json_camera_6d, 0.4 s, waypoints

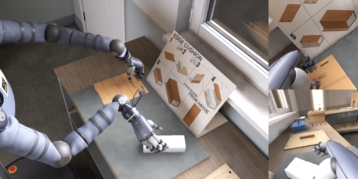R 114 197 1172, 74 46 49, 14 61 -78, 84, tips 15 -3 124, 21 96 125, 4 96 125, -12 97 122, -28 98 106. L 2 -54 1430, -10 77 64, -88 24 -42, 27, tips 15 -26 124, 21 -68 125, 4 -67 125, -12 -69 122, -28 -71 109. Camera 1091, 0 -67 -74
{"right": {"position": [0.114, 0.197, 1.172], "rotation": [0.657, -0.649, -0.383, 0.143, 0.607, -0.782], "gripper": 0.084, "thumb": [0.015, -0.003, 0.124], "index": [0.021, 0.096, 0.125], "middle": [0.004, 0.096, 0.125], "ring": [-0.012, 0.097, 0.122], "little": [-0.028, 0.098, 0.106]}, "left": {"position": [0.002, -0.054, 1.430], "rotation": [0.470, 0.598, -0.649, -0.877, 0.235, -0.419], "gripper": 0.027, "thumb": [0.015, -0.026, 0.124], "index": [0.021, -0.068, 0.125], "middle": [0.004, -0.067, 0.125], "ring": [-0.012, -0.069, 0.122], "little": [-0.028, -0.071, 0.109]}}

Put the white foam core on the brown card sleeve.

{"right": {"position": [0.115, 0.215, 1.197], "rotation": [0.657, -0.650, -0.382, 0.144, 0.606, -0.782], "gripper": 0.056, "thumb": [0.015, 0.012, 0.124], "index": [0.021, 0.084, 0.125], "middle": [0.004, 0.081, 0.125], "ring": [-0.012, 0.082, 0.122], "little": [-0.027, 0.086, 0.109]}, "left": {"position": [0.035, -0.055, 1.457], "rotation": [0.470, 0.598, -0.649, -0.877, 0.235, -0.419], "gripper": 0.027, "thumb": [0.015, -0.026, 0.124], "index": [0.021, -0.067, 0.126], "middle": [0.004, -0.067, 0.125], "ring": [-0.012, -0.069, 0.122], "little": [-0.027, -0.070, 0.109]}}
